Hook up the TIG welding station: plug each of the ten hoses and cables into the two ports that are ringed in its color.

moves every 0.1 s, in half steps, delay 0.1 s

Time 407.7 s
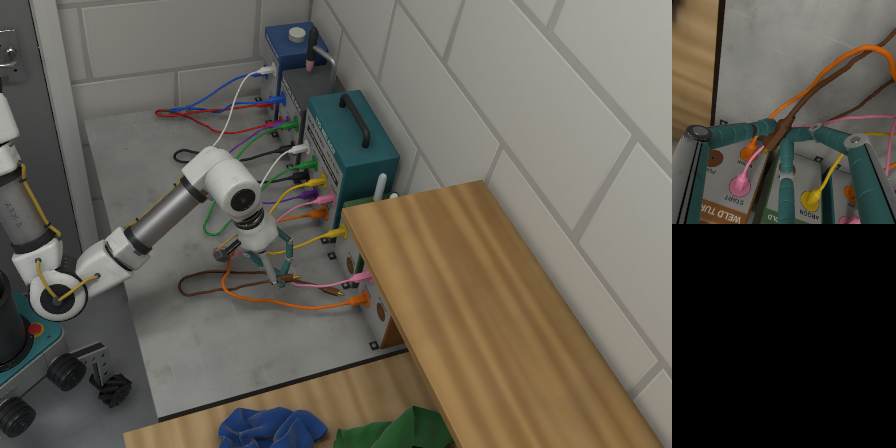C549 R512804472533594507476501597009t500485701i501508698m494507699e412781440

R579550417498480508500
R563580435499488504500
R556590452499494502500
R557572477
R565546501e550480528
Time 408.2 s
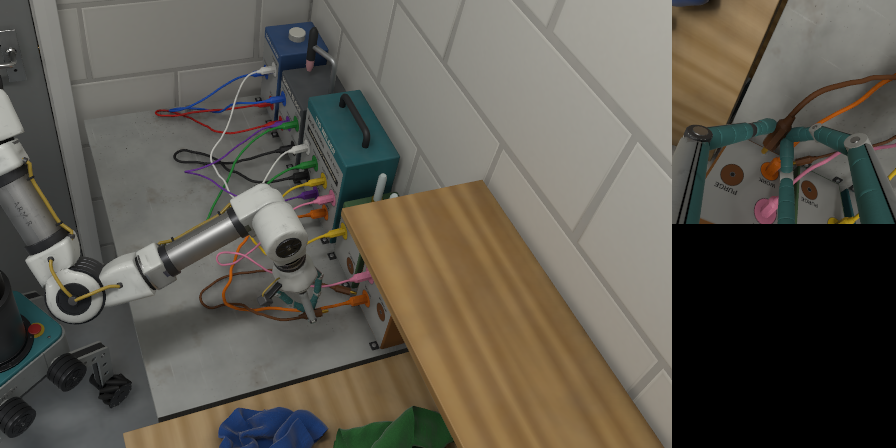C549 R527814457525596511463499593009t500485701i501508698m494507699e422772434

R572520518
R575508527
R579500530
R578498532i468471477m539474475
R570496530
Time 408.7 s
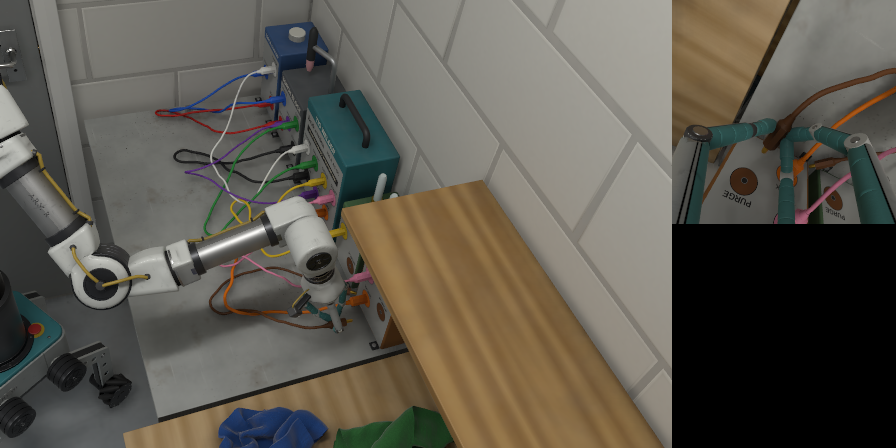C549 R542821459525596511463500593009t500485701i501508698m494507699e433767440

R558494524500500500500
R538494513
hold
hold
hold
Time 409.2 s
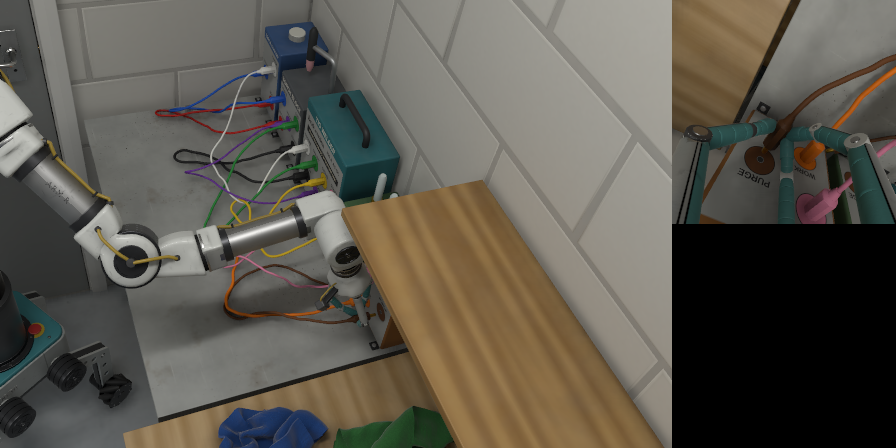C549 R553821464525596510463500593009t500485701i501508698m494507699e443760446

hold
hold
R488496498500508500500
R477496493500518500500
R463496491500530500500
R452496488500538500500
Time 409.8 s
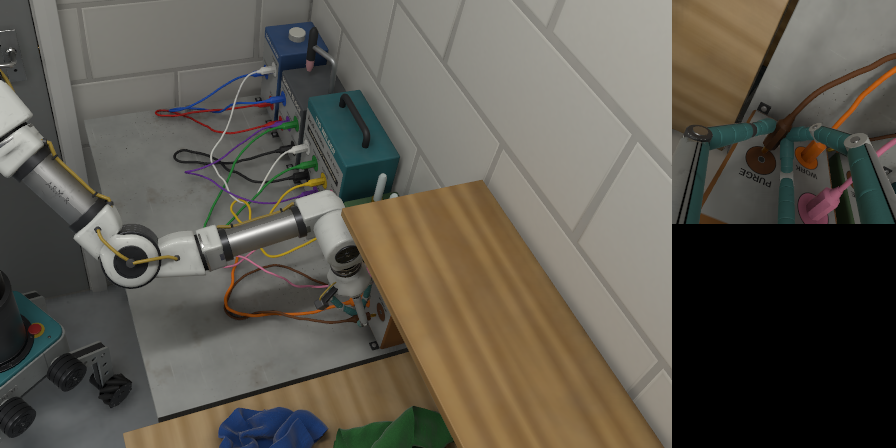C549 R552821464525596509466500594009t500485701i501507698m494507699e442760446

R445496488500544500500
R441498488500548500500
R440498490500550500500
R442498493501550502500i469470477m539475475
R445502494501550502500
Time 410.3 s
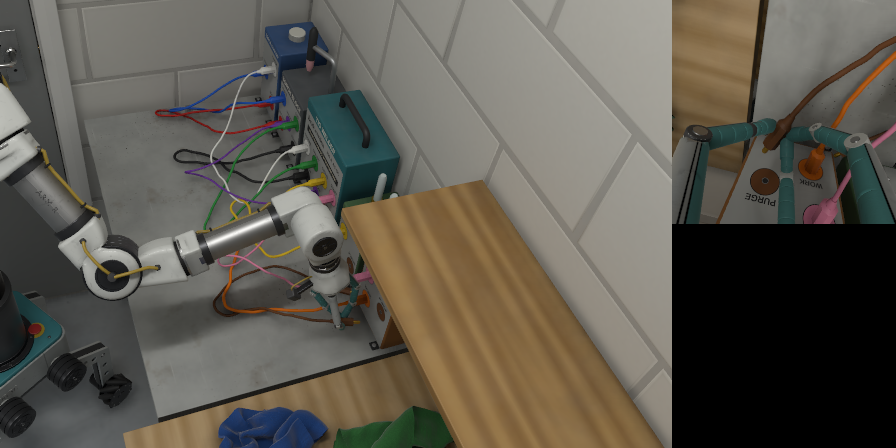C549 R543821461527596502495499600008t500485701i501507698m494507699e433769445

R451512496501548502500
R457542497499538502500
R465574498500524500500e468532522
R476590497e473528519
R486588498500506500500
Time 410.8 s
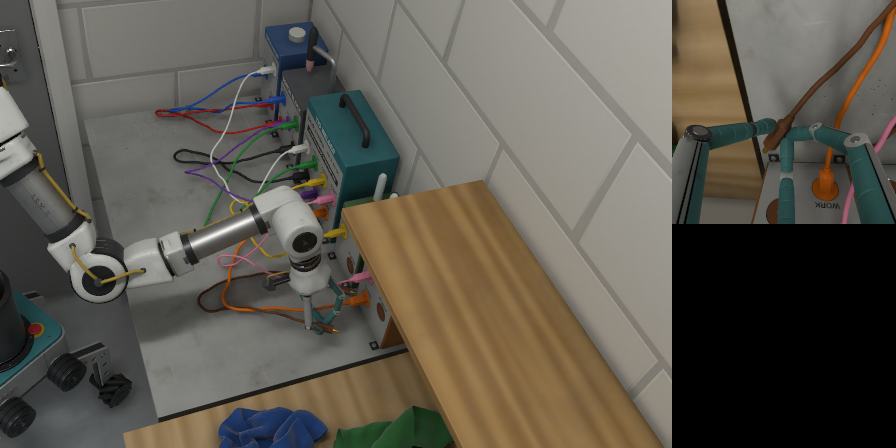C549 R534826460526596495524499597008t500485701i502507698m495507699e426776449

R492574500
R496556499
R496534499
hold
hold
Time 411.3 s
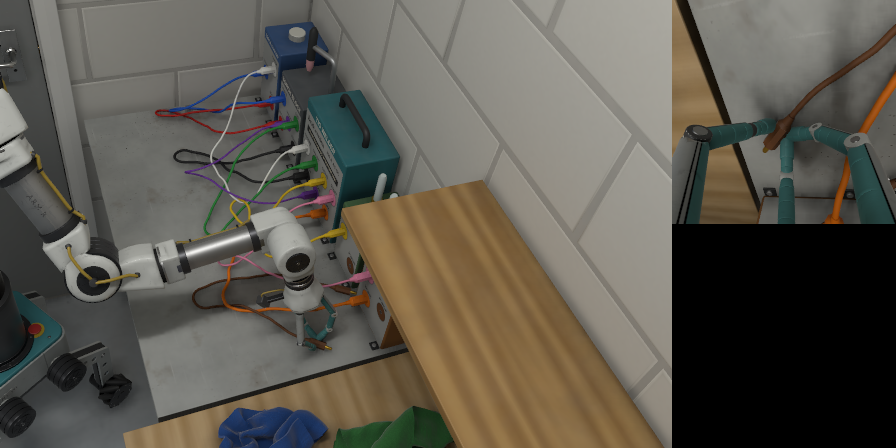C549 R532841459525597494526499596008t500485701i501507698m494507699e423780451

hold
hold
Rt500490499i503502500m496495500
Rt500493498i505503500m494492501
Rt500494497i507505500m494492500
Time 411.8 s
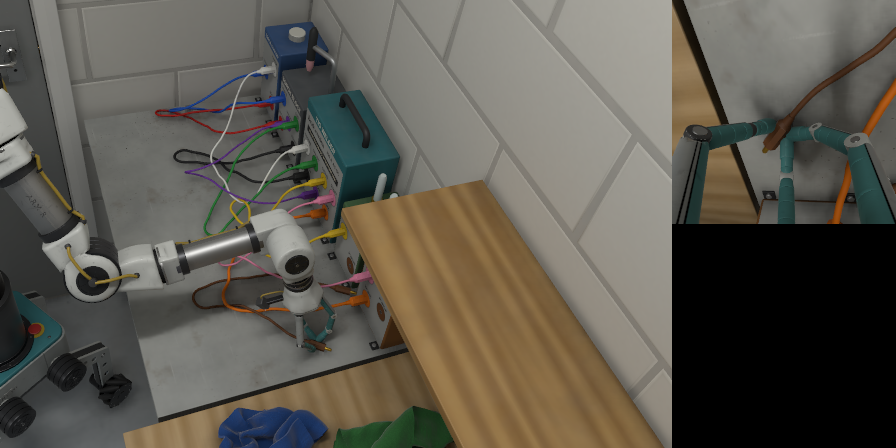C549 R532842459526596494526499596009t500483700i502507698m494506699e423780451

Rt500491498i502502500m496494500
Rt500487500i498499500m497495500
Rt500481502m497495500
Rt500493502
Rt500503501
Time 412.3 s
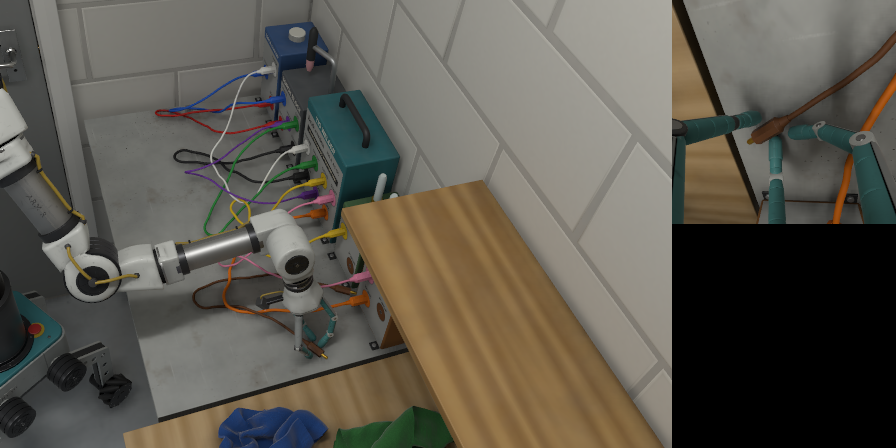C549 R532842459525597494526499597029t500462699i504509698m485496700e423780451

hold
Rt500505500
hold
hold
hold
R496490501498500493500
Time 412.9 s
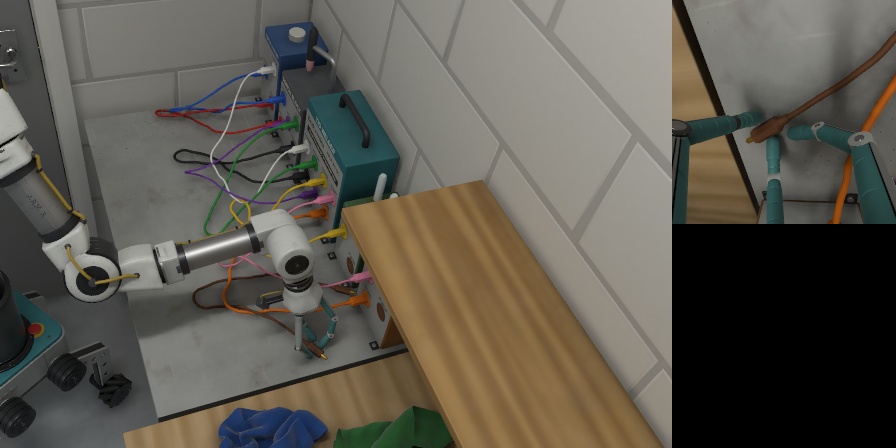C549 R532842459525597494526499597027t500466700i504509698m485495700e423780451

R495480503496502486500
R492470506492504477500
R492460506489506467500t500501500i501498501
R491456508488506463500t500502500i502497501
R491456508488506463500i503497501
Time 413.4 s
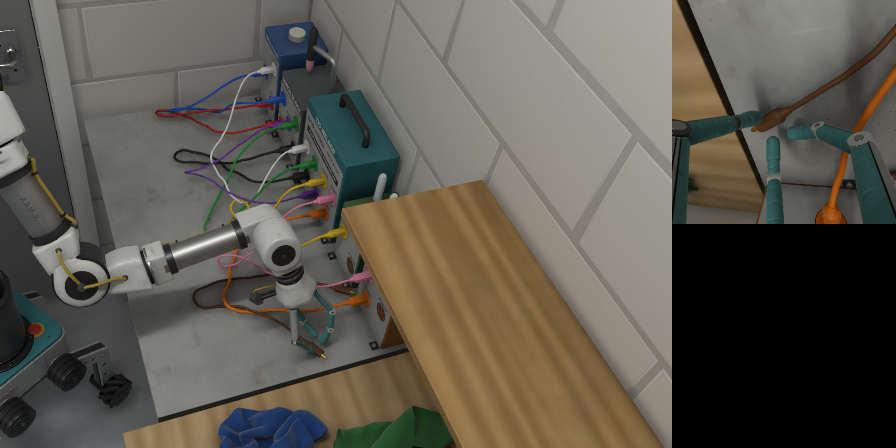C549 R533837460537592489528500596026t500467700i505508699m485495700e417783450

R491460508491506468500
R494468507493504475500i501499500
Ri501499500
R496488501496502493500
hold
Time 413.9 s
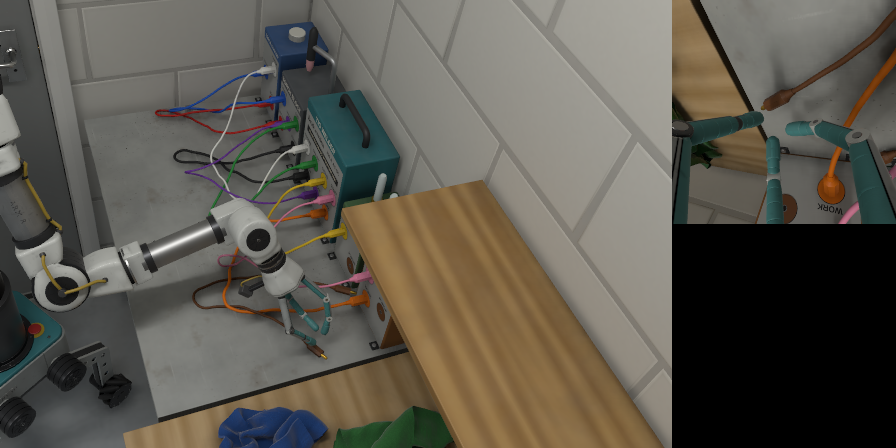C549 R533831461553583483531500595025t500468700i507504699m485495700e408787449

hold
hold
hold
Ri508505500m495514500
Rm496515500
Rm497513500
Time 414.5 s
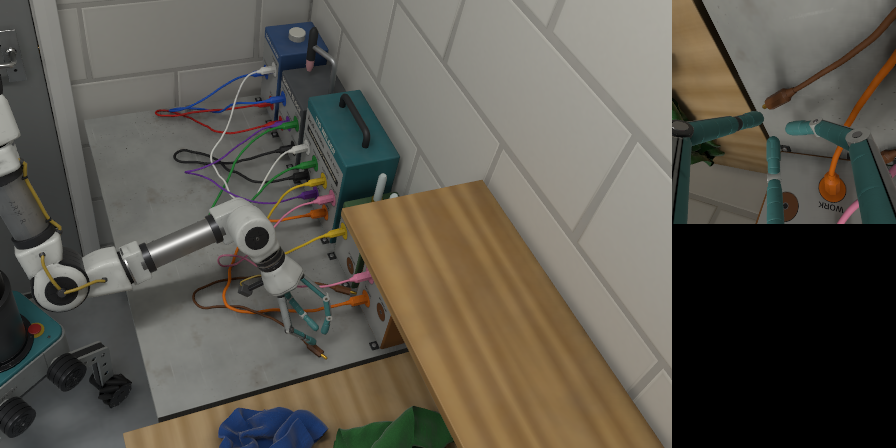C549 R533830460553583482531500595026t500468700i509505699m484498700e407787449

Ri502501500
hold
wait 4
Ri492495500m511494500
hold
hold
